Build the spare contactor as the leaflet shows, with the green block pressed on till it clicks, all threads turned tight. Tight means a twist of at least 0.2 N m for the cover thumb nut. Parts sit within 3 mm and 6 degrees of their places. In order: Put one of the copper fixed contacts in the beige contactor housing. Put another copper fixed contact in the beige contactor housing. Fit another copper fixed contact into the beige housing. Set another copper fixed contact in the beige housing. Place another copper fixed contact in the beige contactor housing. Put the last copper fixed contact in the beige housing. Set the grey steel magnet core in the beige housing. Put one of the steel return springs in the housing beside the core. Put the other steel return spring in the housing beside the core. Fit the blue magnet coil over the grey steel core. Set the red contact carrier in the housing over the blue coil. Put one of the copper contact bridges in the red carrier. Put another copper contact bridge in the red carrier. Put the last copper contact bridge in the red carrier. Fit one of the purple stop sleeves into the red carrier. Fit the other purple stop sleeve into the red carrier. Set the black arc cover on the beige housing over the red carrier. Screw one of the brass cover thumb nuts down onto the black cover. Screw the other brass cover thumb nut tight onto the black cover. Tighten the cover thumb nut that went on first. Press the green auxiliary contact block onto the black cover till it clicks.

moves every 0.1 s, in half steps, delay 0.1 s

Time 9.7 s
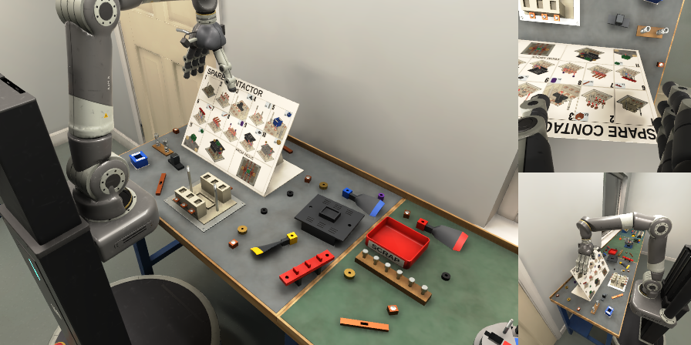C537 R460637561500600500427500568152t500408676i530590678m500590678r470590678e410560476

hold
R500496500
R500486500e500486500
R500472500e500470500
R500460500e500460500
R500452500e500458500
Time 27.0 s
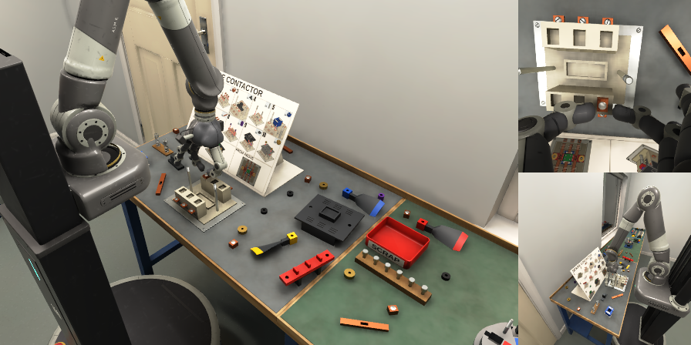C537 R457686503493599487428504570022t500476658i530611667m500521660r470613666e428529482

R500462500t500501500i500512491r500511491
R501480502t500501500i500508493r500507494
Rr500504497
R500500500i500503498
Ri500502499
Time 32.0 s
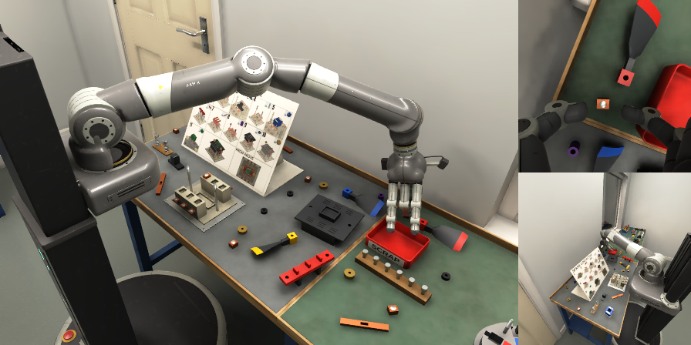C537 R604697471521597486459496409042t500466658i530625657m500532660r470624657e495604493

hold
R498510501t500503500m500498500
R498522501501500498500t500507500m500495500
R498528501
R498524501500502500500m500495500
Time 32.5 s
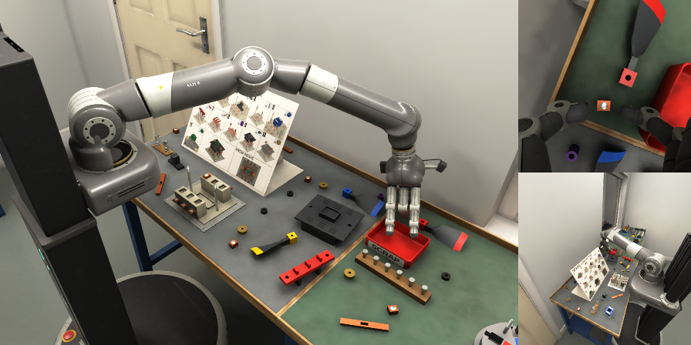C537 R604700471523597487459497409035t500470658i530625657m500529660r470624657e495605494

R500516500m500495500
R500510500t500502500m500495500
R500504500t500502500m500495500
Rt500503500m500495500
Rt500504500m500495500
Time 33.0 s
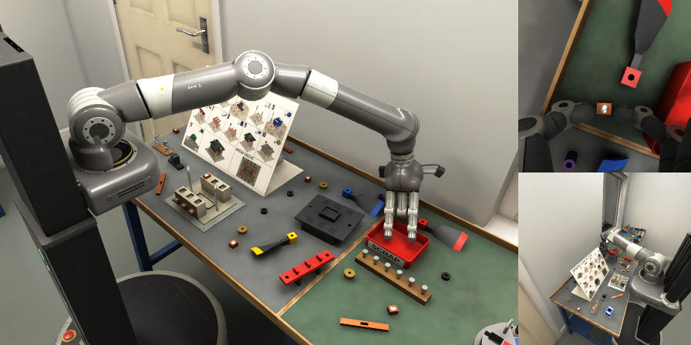C537 R604703471522597487459497409024t500474658i530625657m500521660r470624657e495607494

Rt500504500m500495500
Rt500504500m500495500
Rt500504499m500495500
Rt500504499m500495500
Rt500504500m500498500
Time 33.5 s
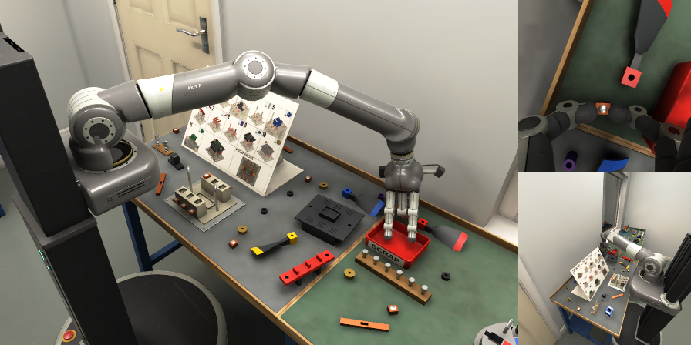C537 R604703471522597487459497409013t500479658i530625657m500515660r470624657e495607494

Rt500502499i500499501m500496498
Rt500503497i500496504m500493496r500496503
R499498498t500505497i500493506m500491495r500494505
R499480498i500492506m500490495r500493506
R500458500t500506497i500493505r500492506
R501434502t500507496i500492506m500489494r500492506
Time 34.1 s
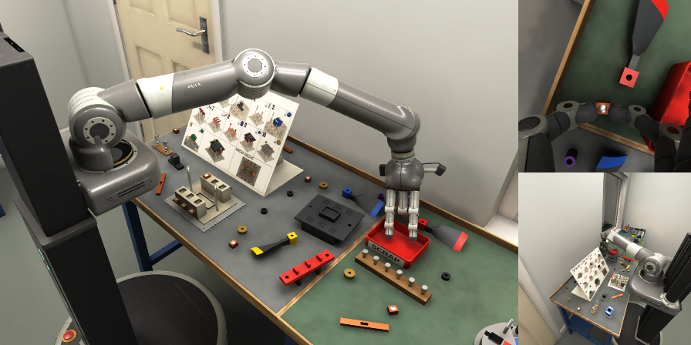C537 R604700471522597487459497409012t500479658i530617664m500514660r470618663e495606494

R500420500i500492505r500494505
R500422500t500508496i500492505m500488494r500492505
R499434498i500492505m500487493
R500454500i500492505r500495503
R500470500i500492505r500494503
